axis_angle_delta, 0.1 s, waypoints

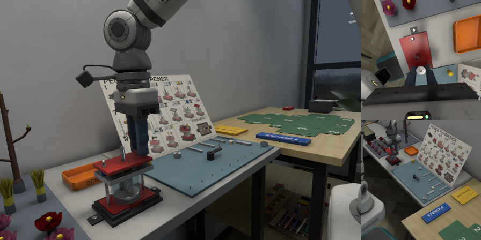R 501 167 111, -1 0 -100, 95 -32 -1, 23. Camera 184 458 245, 57 -80 -19, -82 -58 -5

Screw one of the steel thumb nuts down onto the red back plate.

position: 0.0 0.0 0.1; rotation: -0.02 0.00 -1.00 15.2; gripper: 0.0
